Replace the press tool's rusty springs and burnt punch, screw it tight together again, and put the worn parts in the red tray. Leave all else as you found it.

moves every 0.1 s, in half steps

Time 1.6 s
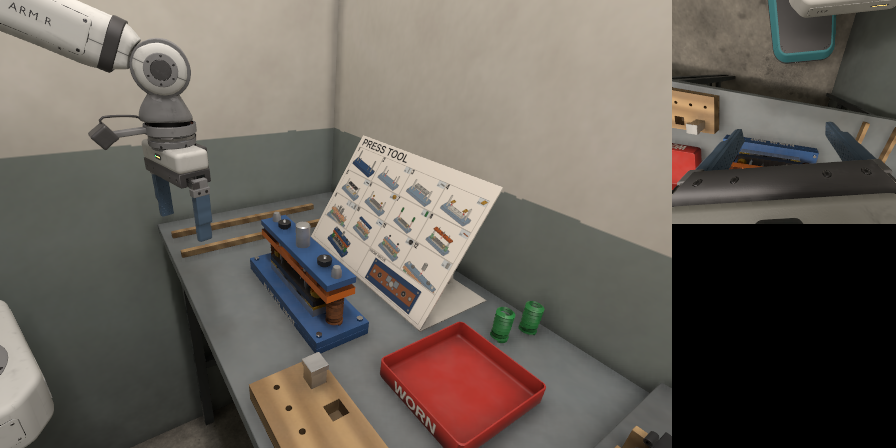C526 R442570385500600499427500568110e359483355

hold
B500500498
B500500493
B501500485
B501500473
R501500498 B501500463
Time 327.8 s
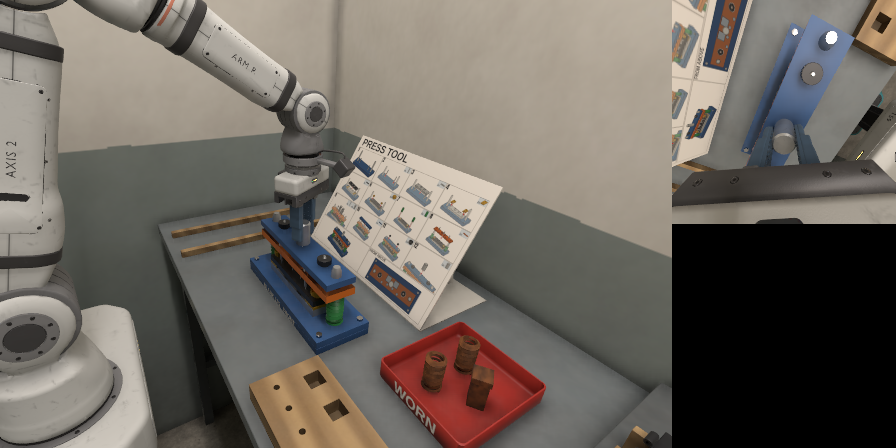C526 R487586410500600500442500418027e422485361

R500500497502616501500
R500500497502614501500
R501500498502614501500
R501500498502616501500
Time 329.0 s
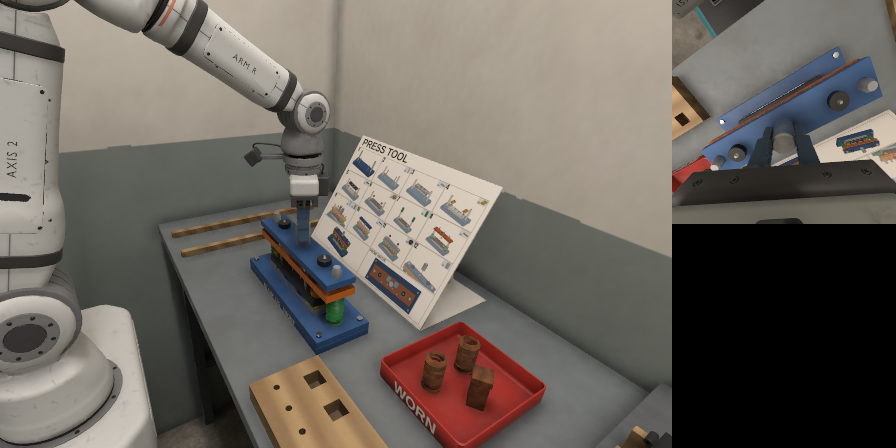C526 R487587410500600499499501600027e422485361

R500500500503614500500
R500500500503614500500
R500500500503614500500
R500500500503614500500
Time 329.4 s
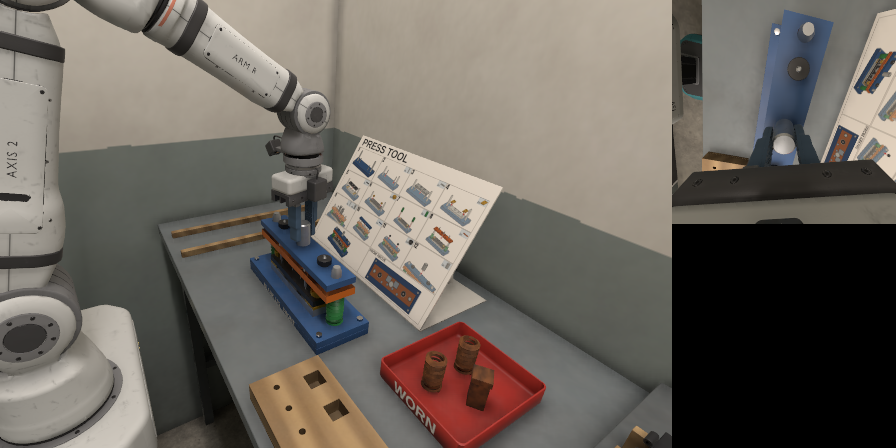C526 R487587410500600499574501568027e422485361

R501500498503614500500
R501500498503614500500
R501500498503614500500
R501500498500614500500
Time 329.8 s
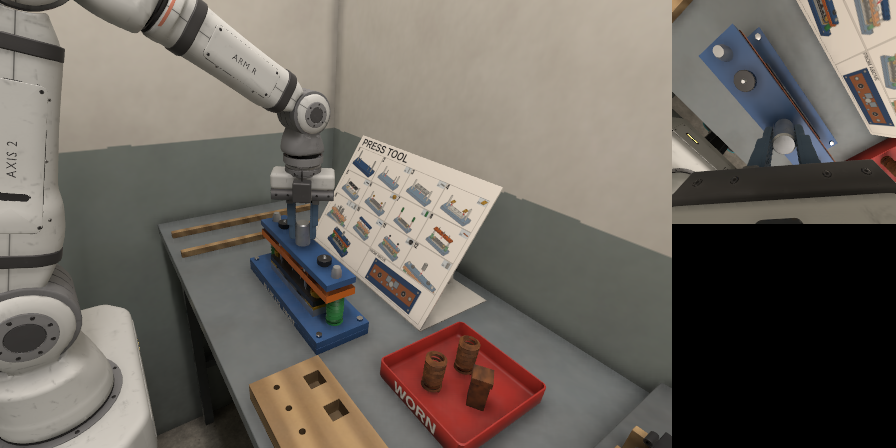C526 R487587410500600500600500501027e422485361

R501500498500614500500
R501498498500590500500
R501498498500546500500
hold
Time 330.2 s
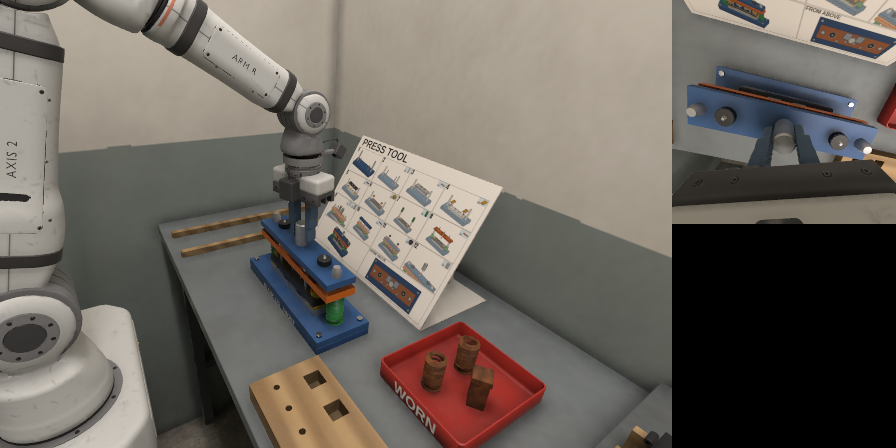C526 R487587410500600500576500435027e422485361

hold
R501498498500498500511
hold
hold
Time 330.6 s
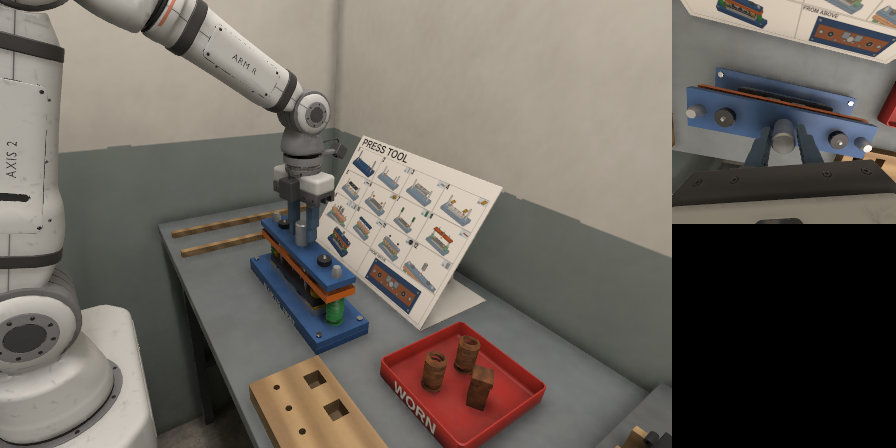C526 R487587410500600500576500435038e422485361

hold
R499500502500492500500
R498500499500454500500
R498500499501412498500
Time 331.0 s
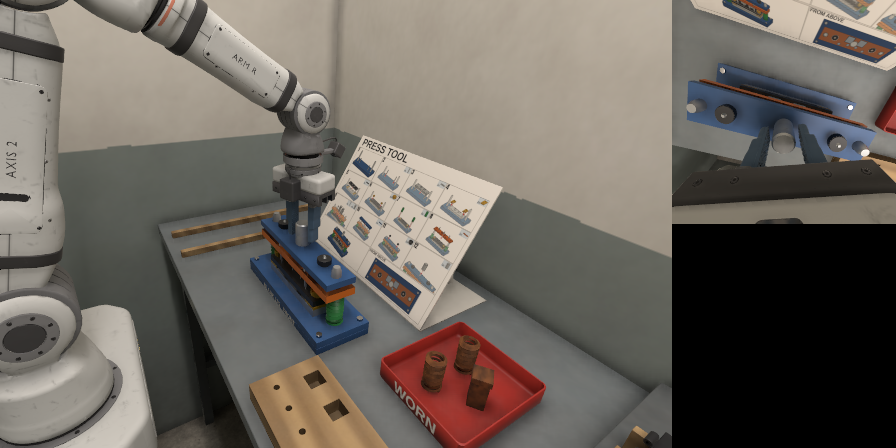C526 R487587410500600500584500446038e422485361

R500500500501390498500
R500500500500386500500
R500500500500386500500
R500500500500386500500
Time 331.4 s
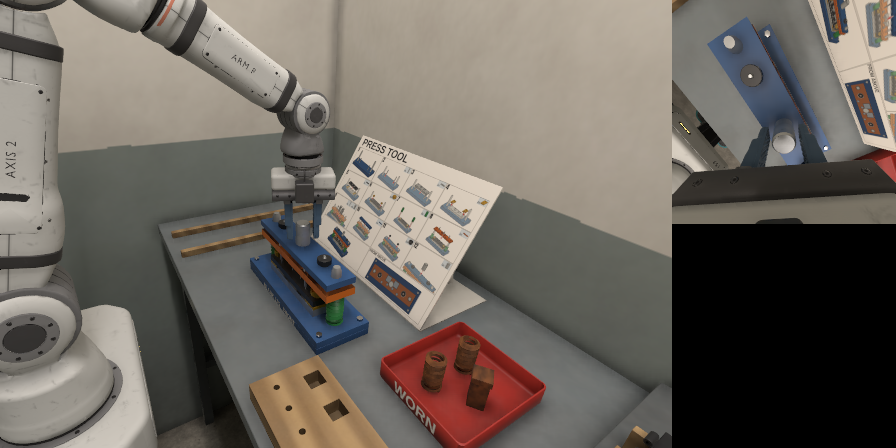C526 R487587410500600500597500524038e422485361

R500500500498386499500
R500500500498386499500
R500500500500386500500
R500498500500386500500
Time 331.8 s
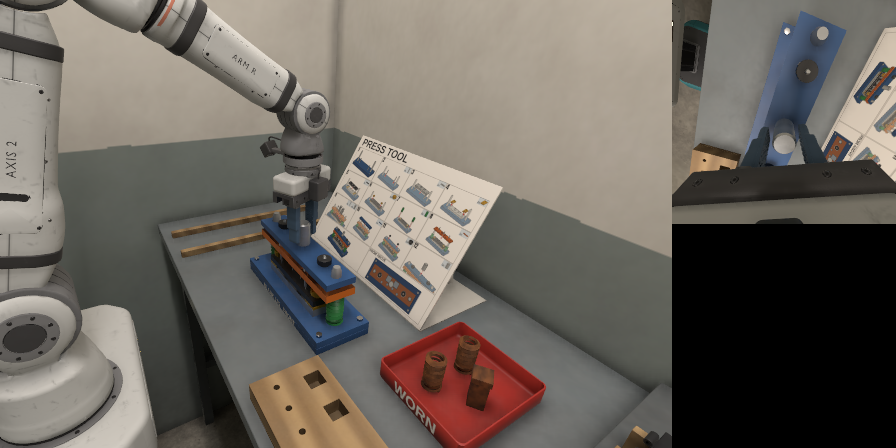C526 R487587410500600500547500588038e422485361

R500500500500386500500
R500500500500386500500
R500500500500386500500
R500500500500386500500
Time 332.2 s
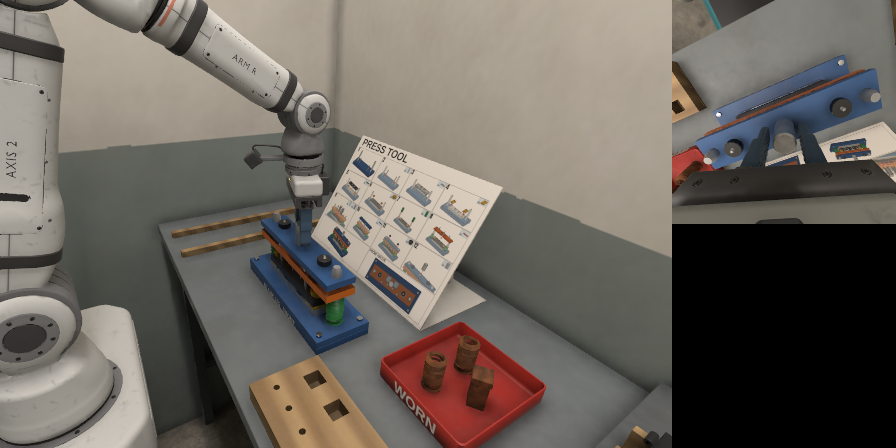C526 R487587410500600500466500594038e422485361

R500500500498386499500
R500500500500386497500
R500498500501386498500
R498498499500386500500
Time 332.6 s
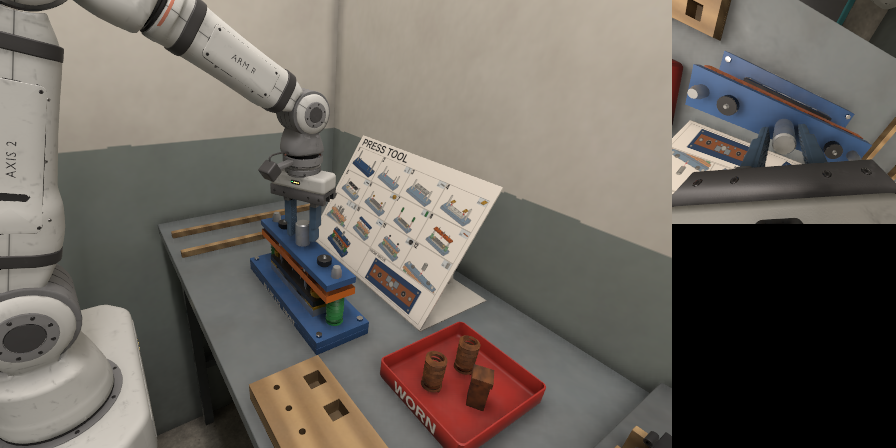C526 R487587410500600500407500538038e422485361

R500500500500386500500
R500500500500386500500
R500500500498386499500
R500500500500386497500
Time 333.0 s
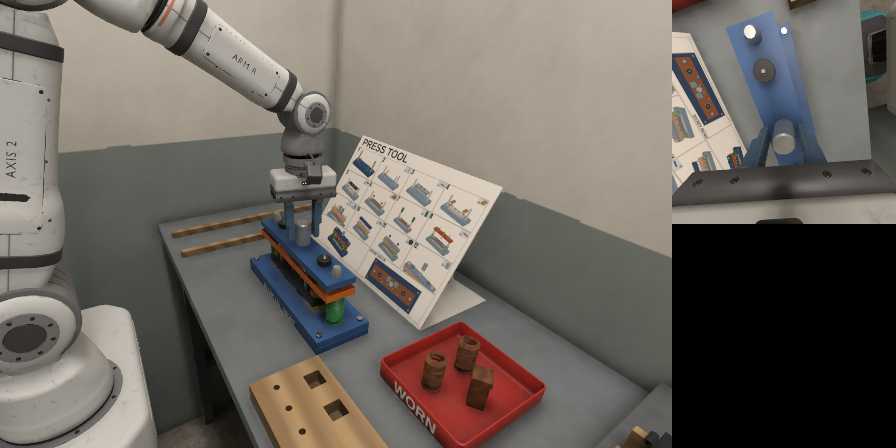C526 R487587410500600500410500456038e422485361

R500500500500386500500
R501500498500386500500
R500500500500386500500
R500500500501386498500
